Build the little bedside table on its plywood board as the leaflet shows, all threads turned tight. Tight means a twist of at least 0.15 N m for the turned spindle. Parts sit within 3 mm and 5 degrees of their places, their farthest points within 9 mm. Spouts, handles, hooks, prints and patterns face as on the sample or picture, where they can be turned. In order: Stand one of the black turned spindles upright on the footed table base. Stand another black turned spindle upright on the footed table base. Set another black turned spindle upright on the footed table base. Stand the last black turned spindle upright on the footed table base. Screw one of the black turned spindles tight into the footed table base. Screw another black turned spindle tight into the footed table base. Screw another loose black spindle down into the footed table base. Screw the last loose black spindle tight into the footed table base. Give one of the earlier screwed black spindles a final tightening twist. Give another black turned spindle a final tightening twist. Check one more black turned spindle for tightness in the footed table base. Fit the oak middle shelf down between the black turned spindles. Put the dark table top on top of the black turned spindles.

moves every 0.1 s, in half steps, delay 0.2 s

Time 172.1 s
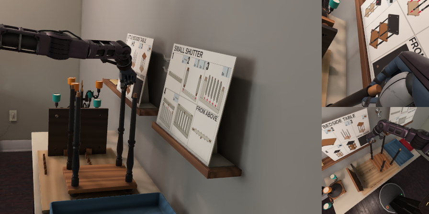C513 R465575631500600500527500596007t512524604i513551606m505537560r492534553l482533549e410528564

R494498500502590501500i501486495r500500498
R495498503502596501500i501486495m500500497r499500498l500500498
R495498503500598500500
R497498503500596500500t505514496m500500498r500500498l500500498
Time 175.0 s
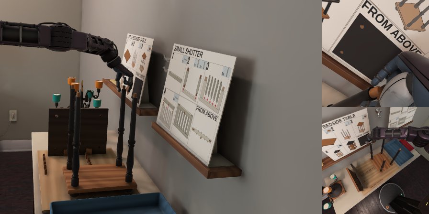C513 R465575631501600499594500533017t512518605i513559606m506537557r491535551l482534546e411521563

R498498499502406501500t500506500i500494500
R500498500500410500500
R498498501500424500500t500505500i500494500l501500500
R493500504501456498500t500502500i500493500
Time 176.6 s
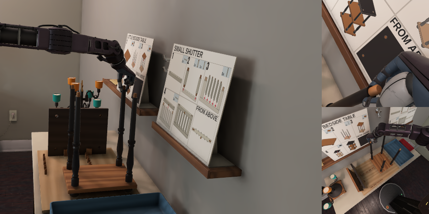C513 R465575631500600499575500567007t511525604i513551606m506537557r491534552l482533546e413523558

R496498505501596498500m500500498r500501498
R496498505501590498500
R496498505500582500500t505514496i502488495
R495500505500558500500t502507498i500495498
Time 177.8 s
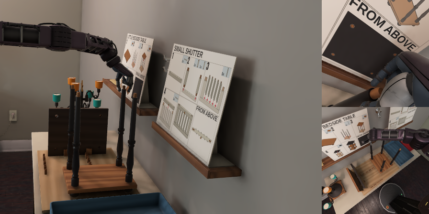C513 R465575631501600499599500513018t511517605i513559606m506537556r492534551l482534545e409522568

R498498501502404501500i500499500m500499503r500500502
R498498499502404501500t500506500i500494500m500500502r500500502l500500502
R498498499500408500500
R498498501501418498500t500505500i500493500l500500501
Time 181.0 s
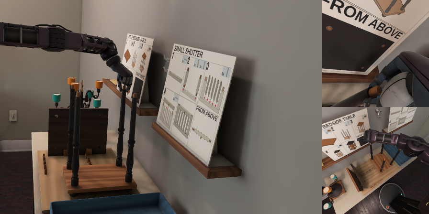C513 R465575631501600499595498469008t510524604i513550605m505538553r491535547l482535543e400525584

R496500505499468502500t500499500i500501500r500499500
R495500503499440502500t499497500i499502500r500499500
R496500499499420502500t499495500i499504500
R495500496501412502500t500493500i499509500m500498503r500500502l500500502
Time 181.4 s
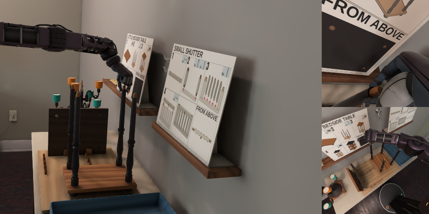C513 R465575631501600499597499476009t511523605i513551606m505538553r491536547l482535543e402524581

R494498498501406502500t502496500i500507500m500499503r500499503l500499502e532500424
R494498500501404502500t502500500m500499506r500499506l500498505
R495498503501402502500l500499503
R497498503502402501500t501504500i500498500m500500506l501499505
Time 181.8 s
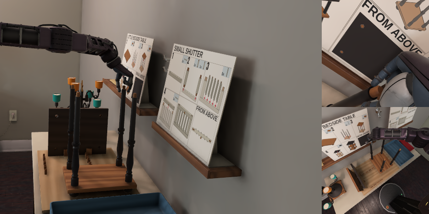C513 R465575631501600499595500532018t511517605i512558606m505537555r491535549l482535544e411523563

R499498502502406501500t501507500i500494500r500500503
R500498500500408500500
R496500501500426500500t500505500i500494500l500500501
R493500502501456498500t500499500i501494500
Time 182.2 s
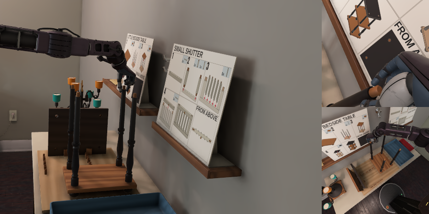C513 R465575631500600500556500583014t512521605i513557606m505537561r492534554l482533549e412527558

R495500503501486498500t500499500i501494500
Rt500502499i500497499
R498500499500502500500t501509498i501494498r500500499l500500499
Rt501515496i501490496m500500497r500500498l501500498
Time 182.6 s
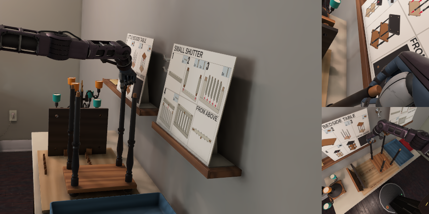C513 R464575631501600500525500597009t513522605i513551606m505537562r492534555l482533550e410529565

R498498499500516500500t501516495i502487495r500500497
R498498501500548500500t501515496l501500498
R496498501500574500500i502487495m500500497r500500498l501500498e517478447
R496498501500588500500r500500498
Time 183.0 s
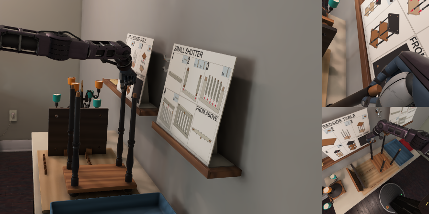C513 R465575631500600500529500596007t513524604i513551605m505537560r492534554l482533549e410529564

R496498501500594500500m500500497r500500498l500500498
R497498503500598500500
R497498503500598500500m500500497r500500498l500500498
R497498503501598498500
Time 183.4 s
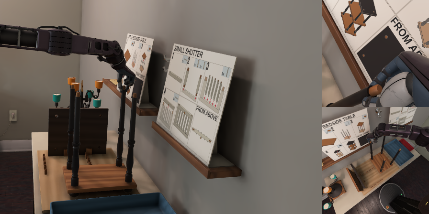C513 R465575631500600499574500567007t512525604i513551605m506537557r492534551l483533547e413524558

R497498503501596498500
R497498503500588500500t504514496m500501498r500501498l500501499
R497498503500580500500i502488496m500500499
R497498503500558500500t502507498i501494498r500500499
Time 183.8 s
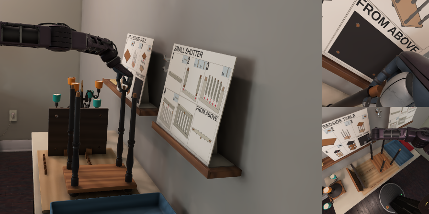C513 R465575631501600499600500509007t511524604i513550605m506537554r492533549l482533545e409522569

Rt501500500i500501500m500499501r500499501l500499501
R497498503500488500500t501498500i500502500
R496500501499452502500t501496500i500504500m500500501e544484431
R497500497501428502500t501494500i500507500m500500502r500500502l500500501
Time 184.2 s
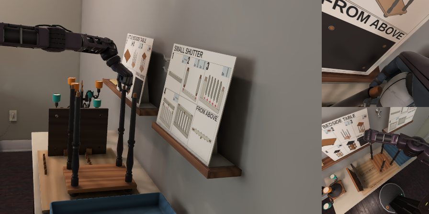C513 R465575631501600499595499470008t510523604i513551605m506537554r492534548l482533544e400525584

R495500495501414502500t501497500m500500503r500500503
R494498498502406501500m500500505l500501503e537494413
R494498500502402501500m500500505
R495498503502404501500t501501500m500500505r500500502l501500503
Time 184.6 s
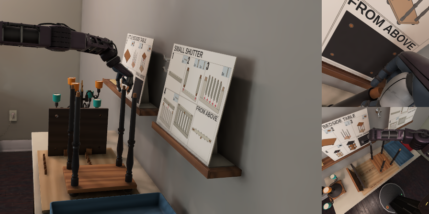C513 R465575631500600499599500510016t511519605i513558605m506537556r492533551l482533545e409522569

R498500501501402502500
R499498502500404500500t501506500i500495500r500501503l500500502
R500498500500408500500
R498498501500416500500t500505500i500495500l500500501
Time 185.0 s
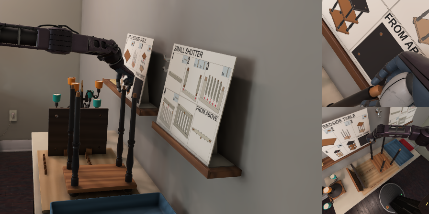C513 R464575631500600499573501568016t512519604i513559605m506537562r492533553l482533549e413524558

R495500503502444499500t500502500i500494500
Rt500499500i500495500
Ri500494500
R496500499498502499500t500504499i500497499
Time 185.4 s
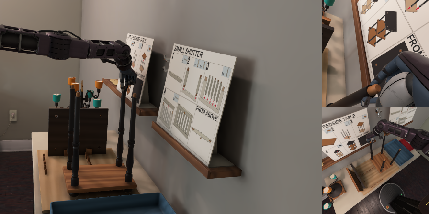C513 R465575631500600500528500596009t513523605i513553606m506537562r492534555l482533550e410528565

Rt501510498i501493498m500500499r500500499l500500499
R498500499500508500500t501515496i502488495m500500497r500500497l500500498
R498498501500534500500t501515496i502486495l501500498
R496498501500564500500t502515496i503486495m500500497l501500498e517484453
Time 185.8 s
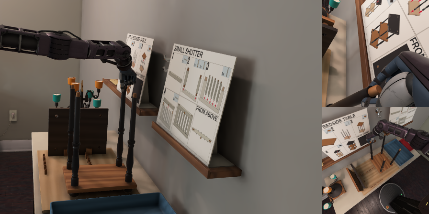C513 R465575631501600500526500596008t512523605i513551606m506537562r492534555l482533550e410528565

R496498501500584500500m500500497r500500498l501500498
R496498501500592500500i502486495r500500498l500500498
R495498503500596500500m500500497r500500498l500500498
R495498505501598498500e491474541
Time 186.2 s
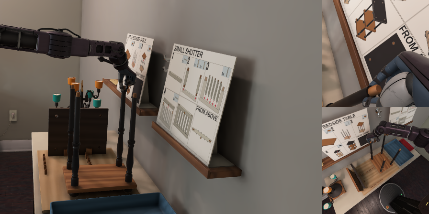C513 R465575631500600499558500582006t511525604i514551606m506537558r492534552l483533547e412526558

R497498503502598499500m500500497r500500498l500500498
R497498503500598500500
R497498503500590500500
R496498505500582500500t505515496m500501498r499501498l500501499
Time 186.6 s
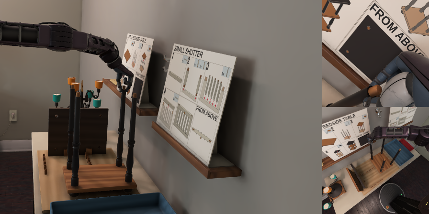C513 R465575631501600499595500531006t511525605i513551605m506537555r492534550l482533545e411521564

R496498505500568500500
R495500503500542500500
R495500503500518500500
hold
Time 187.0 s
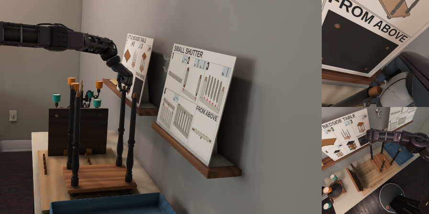C513 R465575631500600499597500476007t510524605i513550605m506538553r492535548l482534544e403524581

Rt507516495i502487495r500501499l500501499
Rt506514496i502488496
Rt503506499i501495499
R496500507499498502500t499500500i500501500r500499501l500499501
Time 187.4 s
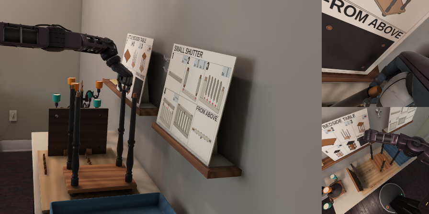C513 R465575630501600499595499469007t511524605i513550605m506538552r491535547l482534543e400524584

R496500507499476502500t499497500i500502500l500499501
R495502505501448502500t500496500i500504500
R496500499501426502500t501493499i499508499m500500502r500500502l500500501
R495498495502412501500t502497500m500499506r500498503l500500503
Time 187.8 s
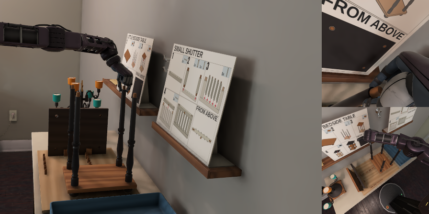C513 R465575632501600499596499474010t510523605i513552606m506538552r492535548l482534544e401524583

R495496496502406501500i500504500m499499507r500499505
R494498500501404502500m499499506r500500503l501498503
R495498503499402502500t501501500m500500502r500500502l501499503
R497500503500402500500m500500502r500500502
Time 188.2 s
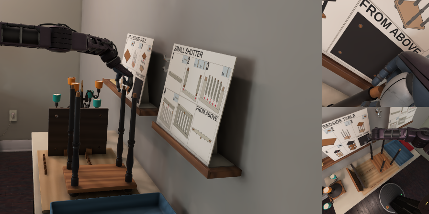C513 R465575631501600499596499528017t511518605i512560605m506537557r492533551l481534546e411523564

R499500502502406501500t501507500i500494500m500500503r500500503l500500502
R500498500502408501500t501506500
R498498499502418499500t500506500i500494500
R495500503501448498500t500500499i500494500
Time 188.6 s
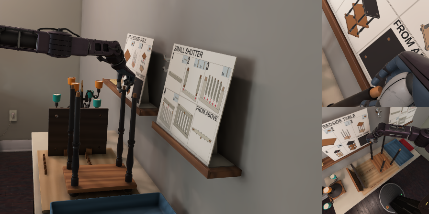C513 R464575631500600499560501580015t512520605i513558606m505536561r492533554l482533549e412527558

Ri500494500
Ri501493500
Rt500504500i501496499
R496498499500502500500t500510498i501493497m500500498r500501499l501500499
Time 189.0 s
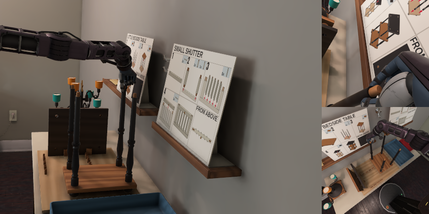C513 R464575631500600500526500597009t513522604i513551606m505536563r492533555l482533550e410529565

R496498499500510500500t501515496i502488495m500500497r500500497l501500498
R496498499500538500500t501515496i502486495e515492461
R496498501500566500500t502515496m500500497l501500498
R496498501500584500500i502486495m500500497r500500498l501500498
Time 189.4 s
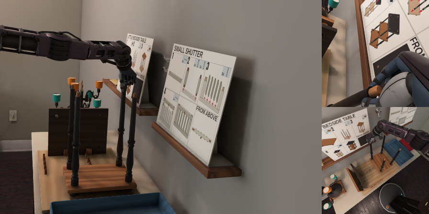C513 R464575631500600500528500596007t512523604i513550606m505537561r492534554l482533549e410529564

R496498501500592500500r500500498
R497498503500596500500m500500497r500500498l500500498
R497498503500598500500
R497498503501598498500m500500497r500500498l500500498e480484563
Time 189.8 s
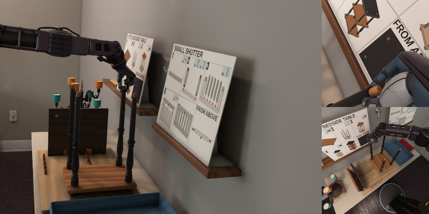C513 R465575631500600499571500571007t512524604i513550606m505537558r492533552l483533546e413525558

R497498503501596498500
R495498503500590500500
R497498503500582500500t503514496m500501498r500501498l500501499
R495498505500568500500t502508498i501491497m500500499r500501499
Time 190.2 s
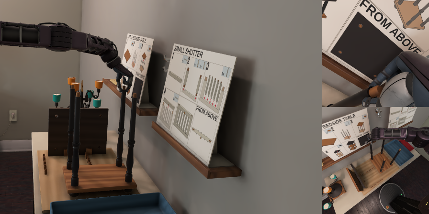C513 R465575631501600499599499514007t512524604i513550606m505537555r492533550l482533544e409522568

Rt501502500i500499500m500500501r500500501l500500501
R495500503499502502500t501499500i500502500l500499501
R496500501499462502500t501496500i500504500m500500501
R496500499499434502500t501492500i500509499m500500501r500500501l500500501
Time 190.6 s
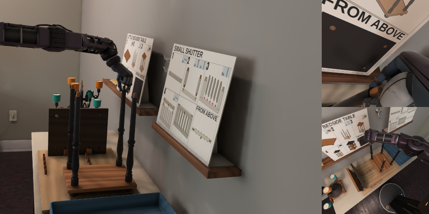C513 R465575631501600500595499470008t511523604i513551606m505537554r492534549l482534544e401524584

R495498496502416501500t501495500m500501503r500500502l500500502e552482402
R495498496502408501500t501499500i500505499
R494498498500406500500m500500505r500500502l501499502
R496500501499404502500t500502500r500500502l500500501
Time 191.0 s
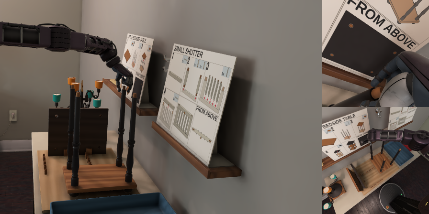C513 R465575632501600499600500506017t512518604i513558605m505537556r492533551l482533545e408522570

R498498501501404502500m500499504l500500501
R498498501502404501500t500505500i500497500r499501503l500501503
R498498501502408499500t500505500
R500498500501410498500t500505500
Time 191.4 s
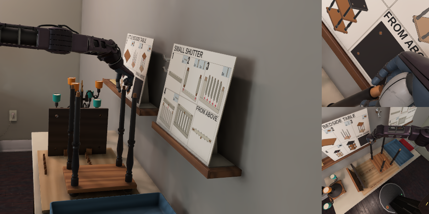C513 R464575631500600499576501565016t513519604i513560605m505537561r492533553l482532547e412524558

R498500501500434500500t500504500i500497500r500500501
Rt500499500
Ri500497501
R496498501i500497501
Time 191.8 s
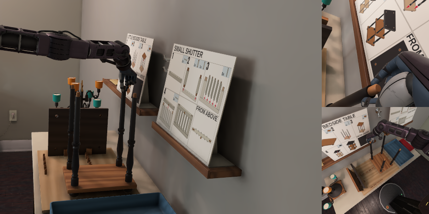C513 R465575631500600500529500596011t513523605i513557605m505537562r491534555l482533550e410529564

Ri500496500
R498498501501502498500i500493500
R498498501501526498500i500493500
R496500501500556500500t500503499i500498499e518488451
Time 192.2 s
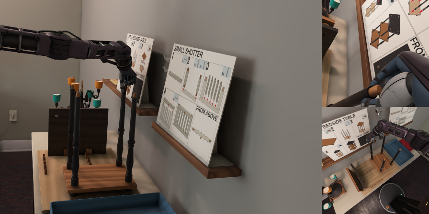C513 R464575631500600500526500597010t513522605i513553606m505537562r491534556l482533550e410528565

R496500501500580500500t501509498i501495497m500500499r500500499l500500499
R496500501500590500500t502514496i502490495m500500497r500500497l500500498
R496498501500596500500t502515496i502487495
R497498503500596500500m500500497l501500498
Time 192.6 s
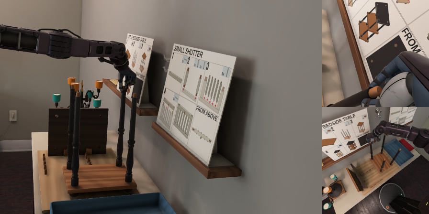C513 R465575631500600499554500584009t512522604i513550606m505537562r491534556l482533550e412526558

R497496503501596498500t502512497m500500497r500500498l501501498e485478554
R497496503501598498500r500500498
R497496503501594498500m500500497r500500498l500500498
R497496503502586501500
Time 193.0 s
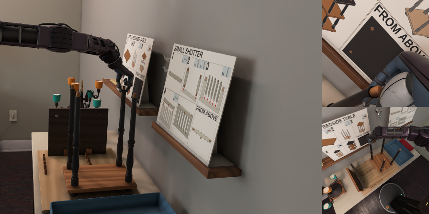C513 R465575631500600499593500536007t511524604i513550605m506537558r492534553l482533547e411522563

R497496503502576501500t503513497m500500498r500500498l500500498
R495498503500552500500m500500498r500500498
Rt505514496m500500498r500501498l500501498
hold
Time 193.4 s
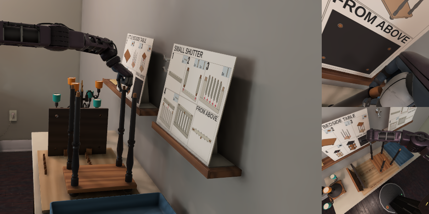C513 R465575631500600500598500479007t511523604i513549605m506537555r492534550l482534545e403523579

hold
Rt504511497i501490496m500501499r500501499
R495498505501492502500t501504499i500496499m500501500r500500499
R495500505501468502500t499499500i500501500m500500501r500499500
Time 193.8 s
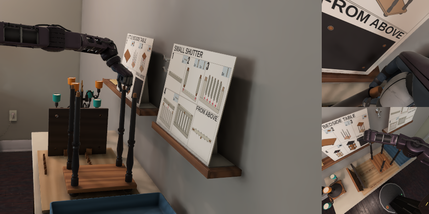C513 R465575631501600499595499469007t511524604i513550605m506537554r492534549l482535544e400524585

R495500503501440502500t500497500i500503500m500499501r500499501
R494500498499420502500t500495500i500504500
R495498496500410500500t501494500i500508500m500500502r500500503l500500501
R494498498502406501500t501498500i499506500m500500504r500500503l500499505
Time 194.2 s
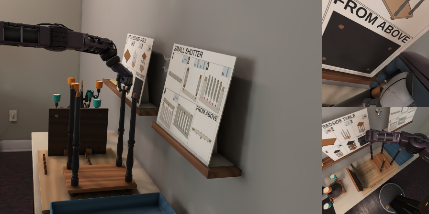C513 R465575632500600499599500488009t511523604i513552605m506537554r492534548l482535543e405523577

R496498501501404502500i500504500m500500505r500499503
R498498501501402502500t501501500i500501500m499500505r500500502l500499502
R498498501502402501500t501502500i500499500m499500505r500500504l501499503
R498500501502406501500t501505500i500495500
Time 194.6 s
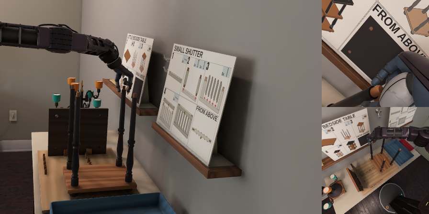C513 R464575631500600499588500547017t511519604i513559605m506537558r492534552l482534547e412523561

R498498499501410498500m500500502
R498500501501426498500t500504500i500494500
R495500503501458498500t500504500i500494500
Rt500498500i500494500
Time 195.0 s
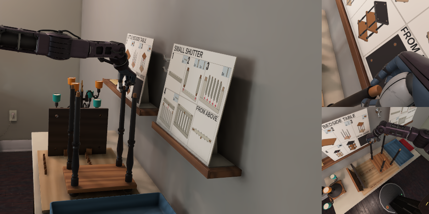C513 R465575631500600500543500590011t512522604i513556606m505537562r492533555l482533550e412528560

R496498501500500500500i500494500
Rt501504499i501496499
Rt501510498i501492497m500500498r500500499l500500499
R498500499498516499500t501515497i502488495m500500497r500500497l500500498
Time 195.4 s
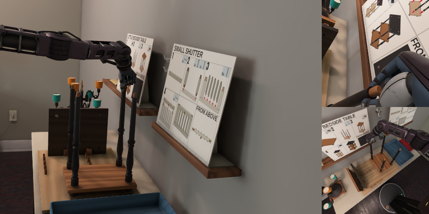C513 R464575631500600500526499597010t512521604i513551606m505537562r492534555l482533550e410529565

R496498501498548499500t501514496i502487494
R496498501498574499500t502514496i503486495m500500497l501500498e515478452
R496498501501588498500i502487495r500500498l501500498
R496498501502594501500m500500497r500500498
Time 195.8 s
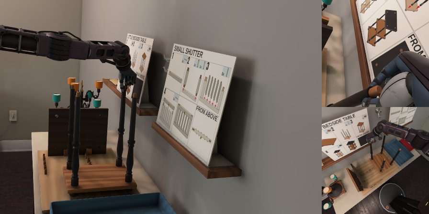C513 R465575631500600499539501592007t512523604i513550605m505537560r492534553l482533548e411529561

R495498503502598501500r500500498l500500498
R497498503500598500500
R497498503501598498500m500500498r500500498l500500498
R497498503501596498500e467494582
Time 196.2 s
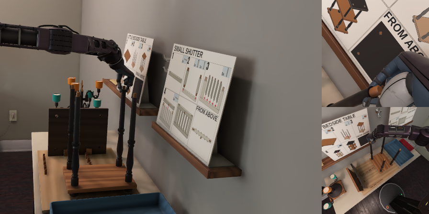C513 R465575631500600499584500554007t511524604i513550605m505537557r492533551l483533546e412523559

R495498503500586500500
R496498505500580500500m500500498r500500499
R495498505500558500500t502506499i501494498m500500499
Rt501500500i500501500m500500501r500500501
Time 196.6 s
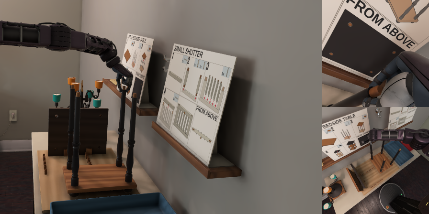C513 R465575631501600500600499495007t511524604i513550605m505537555r492533549l482533545e407522573

R495498503499490502500t501498500i500503500r500500501
R496500501499454502500t501496500i500504500m500500501
R497500497499428502500t501494500i500507500m500500502r500500501l500500501
R495500495502414501500t501498500m500499504r500500503l500500502
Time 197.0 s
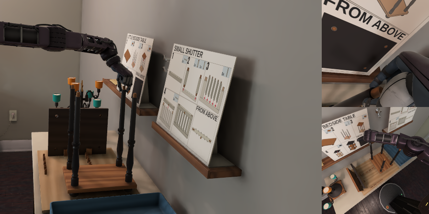C513 R465575632501600499596499473009t511523604i513552606m505537556r492533550l482533544e401524582

R495498496502406501500l500499503e539494413
R496498501502404501500t501501500m500500504l500501503
R495498503499402502500m500500502r500500502l500501503
R498498501499404502500m500500502l500500502
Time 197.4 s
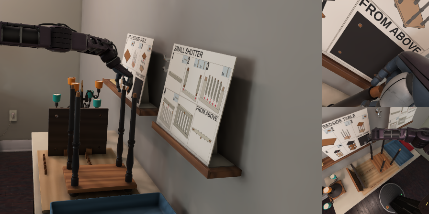C513 R464575631501600499597500526016t512519604i513559606m505536559r492533552l482532546e411522565

R498498499502406501500t500504501i499494500m500500502r499501503l500500502
R498498501502408501500t500504500i500494500
R498498499501416498500t500505500i500494500
R495500503501442498500t500505500i501493500
